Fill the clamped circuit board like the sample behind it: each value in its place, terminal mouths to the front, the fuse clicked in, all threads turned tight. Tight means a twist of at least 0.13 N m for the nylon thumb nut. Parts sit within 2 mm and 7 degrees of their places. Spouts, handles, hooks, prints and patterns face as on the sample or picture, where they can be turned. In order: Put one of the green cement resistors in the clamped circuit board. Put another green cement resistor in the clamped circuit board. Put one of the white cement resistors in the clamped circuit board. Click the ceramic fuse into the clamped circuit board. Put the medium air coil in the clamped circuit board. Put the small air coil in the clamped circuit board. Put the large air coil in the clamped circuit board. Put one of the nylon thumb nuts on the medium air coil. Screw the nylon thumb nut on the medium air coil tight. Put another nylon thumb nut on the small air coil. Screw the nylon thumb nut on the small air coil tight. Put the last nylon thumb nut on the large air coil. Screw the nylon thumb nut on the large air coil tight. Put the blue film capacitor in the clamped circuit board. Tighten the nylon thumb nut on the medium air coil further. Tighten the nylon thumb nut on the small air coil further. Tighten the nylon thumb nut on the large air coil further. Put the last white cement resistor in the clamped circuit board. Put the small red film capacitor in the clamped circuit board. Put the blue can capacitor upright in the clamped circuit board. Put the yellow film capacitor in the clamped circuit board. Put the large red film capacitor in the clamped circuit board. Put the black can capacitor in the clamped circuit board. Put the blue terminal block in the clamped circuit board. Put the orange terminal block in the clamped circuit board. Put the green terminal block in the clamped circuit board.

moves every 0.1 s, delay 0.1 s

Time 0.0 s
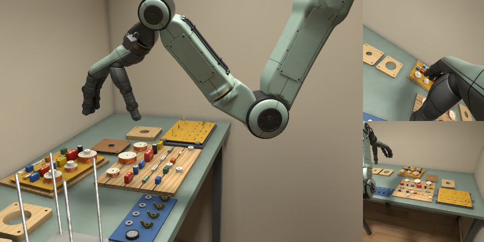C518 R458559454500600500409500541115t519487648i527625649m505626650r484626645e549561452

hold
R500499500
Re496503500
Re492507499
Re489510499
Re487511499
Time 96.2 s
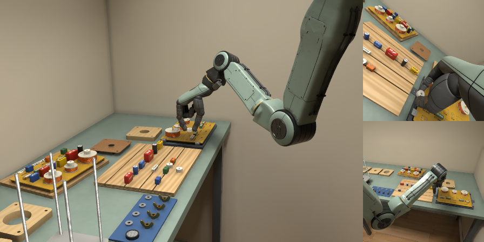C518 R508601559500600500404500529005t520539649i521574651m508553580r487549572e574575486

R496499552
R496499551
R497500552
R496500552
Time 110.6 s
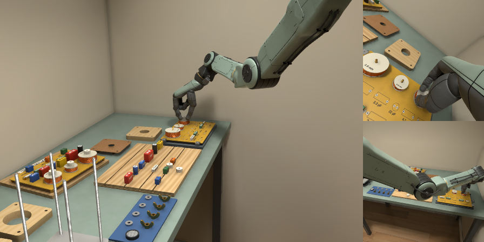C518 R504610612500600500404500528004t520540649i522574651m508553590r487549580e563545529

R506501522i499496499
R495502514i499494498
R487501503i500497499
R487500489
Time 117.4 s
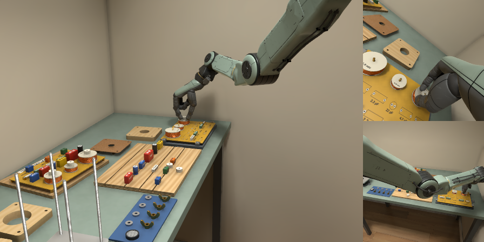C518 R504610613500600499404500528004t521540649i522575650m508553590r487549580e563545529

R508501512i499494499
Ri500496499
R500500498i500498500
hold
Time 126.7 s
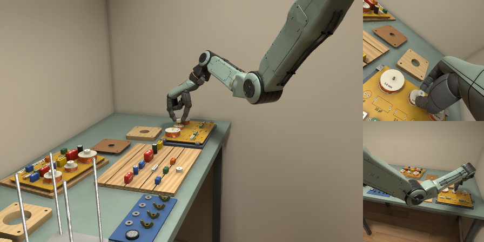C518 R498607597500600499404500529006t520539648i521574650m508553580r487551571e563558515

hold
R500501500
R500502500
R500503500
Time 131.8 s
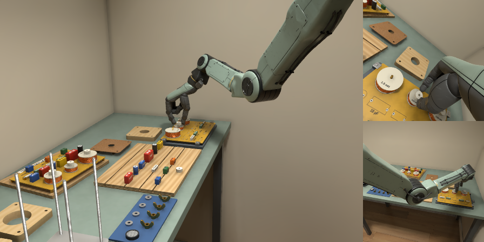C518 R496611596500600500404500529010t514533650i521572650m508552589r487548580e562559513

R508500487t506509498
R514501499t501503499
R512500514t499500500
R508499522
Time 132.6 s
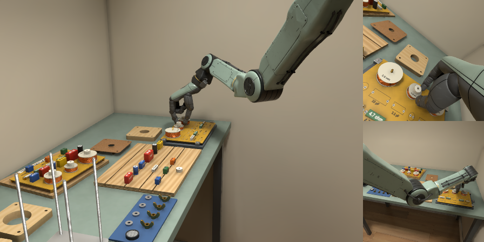C518 R500611602500600500404500529003t520540649i521573650m508553589r487548580e563555519

R488499486i500499500
R492500479i500501501
R491500476i500502501
R496500478t508505499
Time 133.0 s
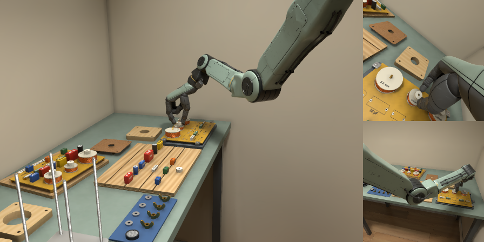C518 R496611598500600500404500529008t513535649i521572650m508553589r487548580e562558515

R507500486t508509499
R513501499t502503500
R512500514t499500500
R509500522
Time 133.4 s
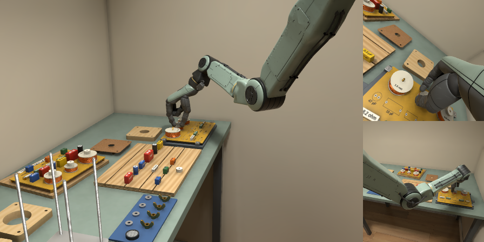C518 R498611593500600500404500529003t521540649i521573651m508553589r487548580e564561512

R509500524
R504501520i499494498
R493501513i500493498
R486499500
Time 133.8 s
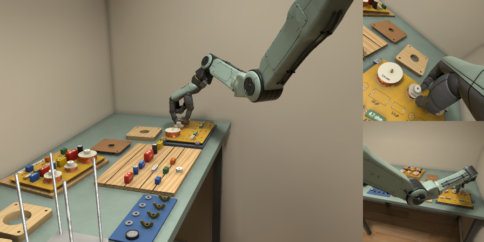C518 R500611601500600500404500529005t520540649i521575651m508553589r487548580e564556518

R488499486i500500501
R492500478i500501500
R491500476
R496500479t508506500
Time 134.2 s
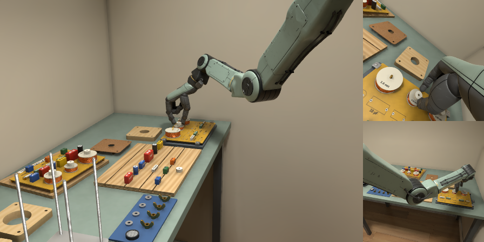C518 R496611597500600500404500529010t514533649i521572650m508553589r487548580e562559513

R507500487t507509499
R514501499t502504499
R512500513t499500500
R508500521
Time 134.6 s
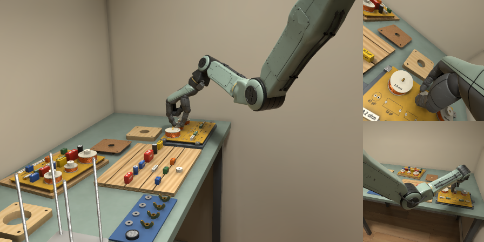C518 R499611593500600500404500529002t521541648i521573650m508553589r487548580e564561512

R509500524
R505501521i499494499
R493500514i500493499
R486500501i500496500
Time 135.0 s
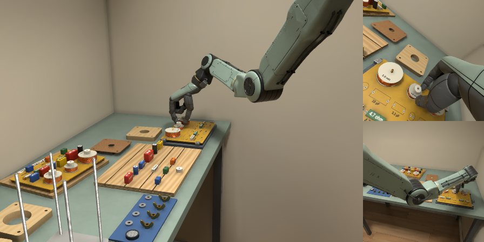C518 R500611601500600500404500528004t520540649i521574650m508553589r487548580e564556518

R488500486i500499500
R492500478i500501500
R491500475
R496500479t508506499
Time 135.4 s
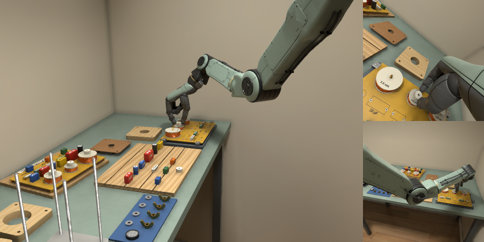C518 R496611597500600500404500529010t514533650i521572650m508553589r487548580e562559513

R507500487t507509498
R514501499t502503499
R512500513t499500500
R508499521
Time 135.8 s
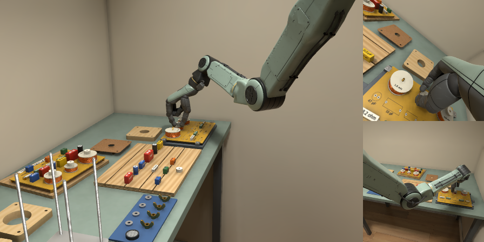C518 R498611592500600501404500529002t521541648i521572650m508553589r487548580e564562510

R509500524
R510501520
R508501510i500493498
R503500502i500496499
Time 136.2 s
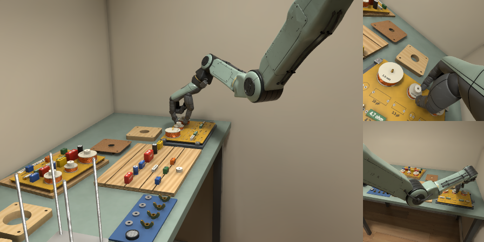C518 R501611601500600500404500529004t520540649i521573650m508553589r487548580e564557518

R499499499
Ri500501500
R494500501
R486500504i500502501
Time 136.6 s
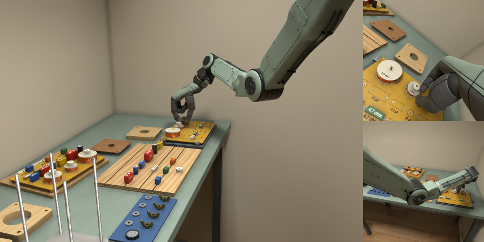C518 R501611601500600500404500529003t520540649i521571649m508553589r487548580e564556518

R484500499
R489500487
R493500479
R492500475
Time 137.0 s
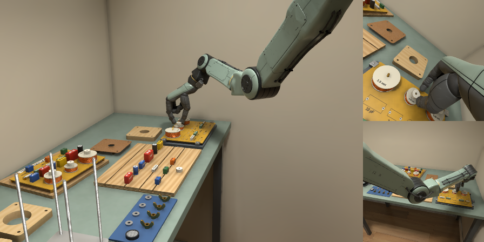C518 R496611599500600500404500529007t514537649i521573651m508553589r487548580e562558515

R496500478t508505500
R507501487t507509499
R514501499t502503500
R512500513t499500500
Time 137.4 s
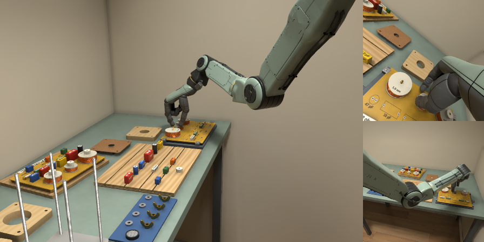C518 R497611592500600501404500529003t521540649i521573651m508553589r487548580e564562510

R508500521
R509500524
R505501521i499494498
R493501513i500493498
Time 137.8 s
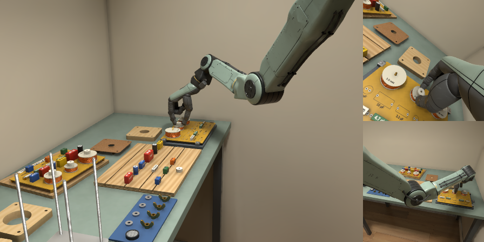C518 R500611599500600500404500528006t520540649i521578652m508553589r487548580e564558516

R486499500
R488499486i500500501
R491500478i500501500
R491500476
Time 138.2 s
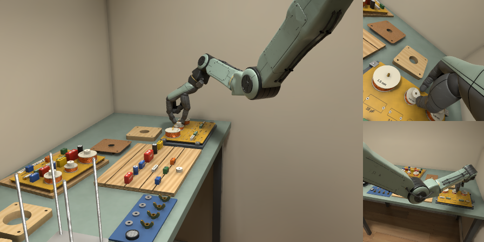C518 R496611599500600500404500529006t514537649i521572650m508553589r487548580e562558515

R497500479t508506499
R507500487t507509498
R513501499t502504499
R512500513t499500500
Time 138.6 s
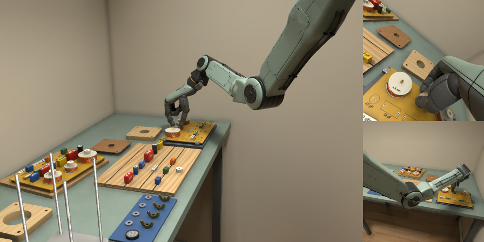C518 R497611592500600501404500529003t521540648i521573650m508553589r487548580e564562510

R509500521
R509500524
R504500521i500494499
R493500514i500493499
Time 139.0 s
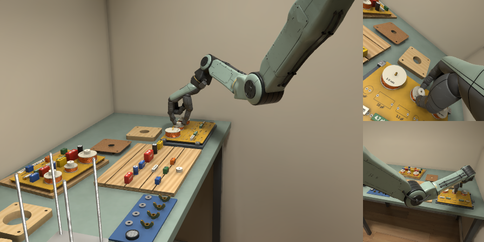C518 R500611600500600500404500528005t520540648i521576651m508553589r487548580e564556518

R486500501i500496500
R488500486i500499500
R492500478i500501500
R492500475
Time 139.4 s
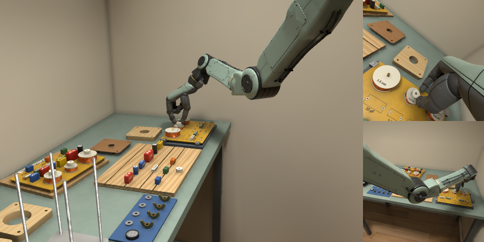C518 R497611600500600500404500529004t516538649i521571650m508553589r487548580e562556517

R496500478t509506500
R507500487t508509499
R514501499t502503499
R512500513t499500500
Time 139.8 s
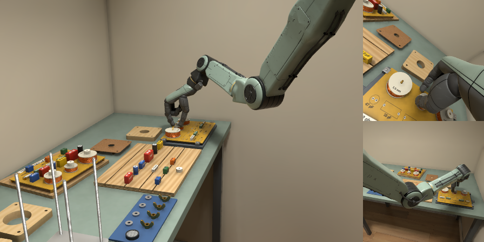C518 R496611592500600501404500529003t521540649i521572650m508553589r487548580e563562510

R508500522
R509500525
R505500521
R493501513i500493499
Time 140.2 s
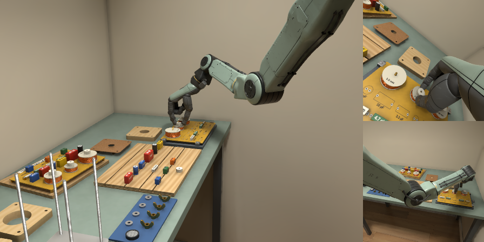C518 R500611599500600500404500528006t520540649i521578651m508553589r487548580e564558516

R486500501i500497499
R488499486i500499500
R491499478i500501500
R491500476
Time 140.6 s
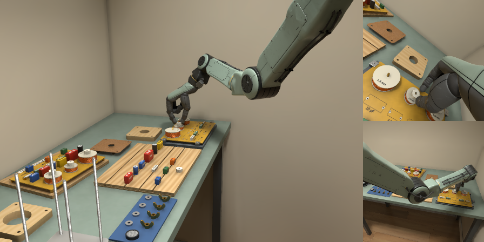C518 R496611599500600500404500529006t514536649i521571650m508553589r487548580e562558515

R496501479t508506499
R507500486t507509498
R514501499t502503499
R512500514t499500500
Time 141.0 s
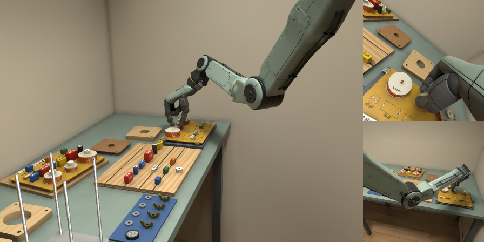C518 R497611591500600501404500529003t521540648i521572650m508553589r487548580e564562510

R509500522
R509500524
R504500520
R493501513i500493498
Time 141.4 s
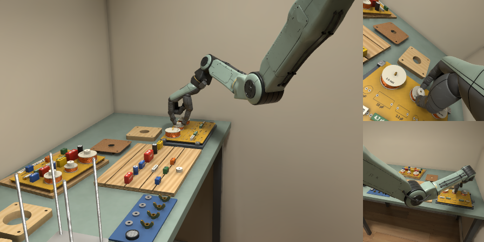C518 R500611600500600500404500528005t520540648i521576651m508553589r487548580e564556518

R486500501
R488499486i500499500
R492499478i500501501
R492500476
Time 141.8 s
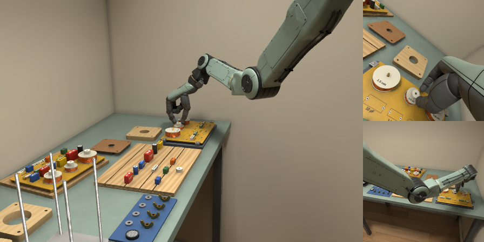C518 R497611600500600500404500529005t516538649i521572650m508553589r487548580e562556517

R496501479t508506500
R506502485t509509499
R513501498t503504500
R512500513t499500500
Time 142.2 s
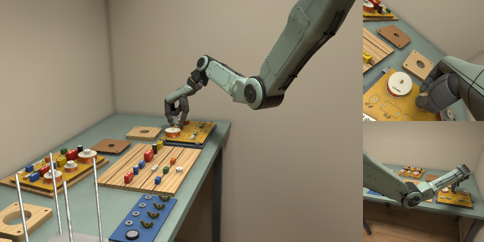C518 R497611591500600501404500529003t521541649i521573650m508553589r487548580e564562510

R509499522
R509500524
R511500522
R508501512i500493498
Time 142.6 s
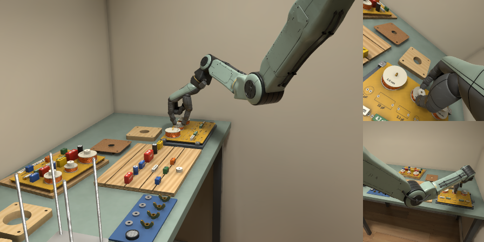C518 R500611600500600500404500528006t520540649i521578652m508553589r487548580e564557517

R503500502i500494498
R499498498i500496498
Ri500498499
R494500501i500501501
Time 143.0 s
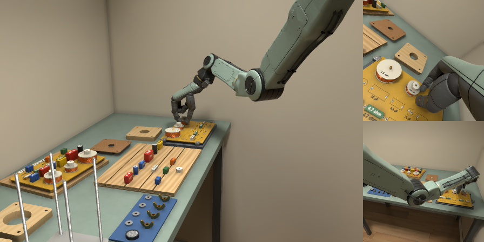C518 R502611601500600500404500529002t520540649i521571649m508553589r487548580e564557518

R486501504
R484500499
R489500487i500501500
R493499479
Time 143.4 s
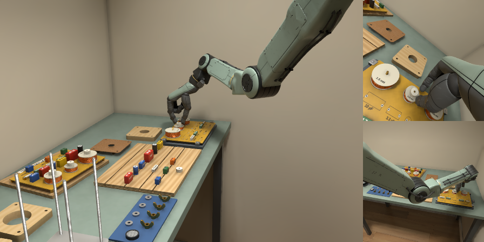C518 R497611601500600500404500529004t518539649i521572650m508553589r487548580e562556517

R492500475
R496501477t509504500
R507502484t511509499
R513501499t504504499
